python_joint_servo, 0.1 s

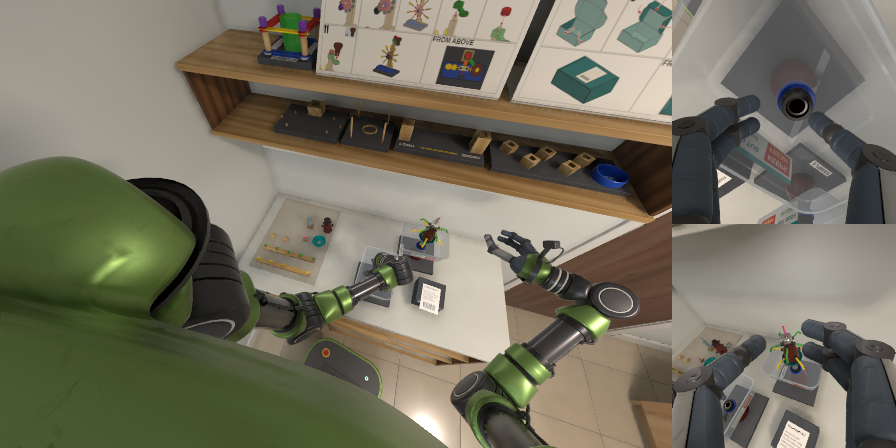R joints 26 13 103 87 -109 42, 602 -223 496, 72 61 -34, 61 -79 -12, 32, tips 0 -25 145, 12 24 147, -12 24 147. L joints -34 8 78 -40 -82 -90, 480 36 151, 1 -1 -100, 63 77 0, 44, tips 0 31 145, 12 -30 147, -12 -30 147. Torso joints 827. Base. Camera 96 32 1060, 48 26 -83, 48 -88 0
right.servo_j([0.446, 0.223, 1.793, 1.517, -1.903, 0.728])
right.gripper.move(0.032)
right.move_thumb(0.000, -0.025, 0.145)
right.move_index(0.012, 0.024, 0.147)
right.move_middle(-0.012, 0.024, 0.147)
left.servo_j([-0.595, 0.132, 1.353, -0.701, -1.439, -1.577])
left.gripper.move(0.044)
left.move_thumb(0.000, 0.031, 0.145)
left.move_index(0.012, -0.030, 0.147)
left.move_middle(-0.012, -0.030, 0.147)
torso.move(0.827)
base.move(0.000, 0.000, 0.000)

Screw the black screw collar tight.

right.gripper.move(0.033)
left.servo_j([-0.568, 0.176, 1.283, -0.697, -1.523, -1.438])
left.move_thumb(0.000, 0.031, 0.146)
left.move_middle(-0.012, -0.029, 0.147)
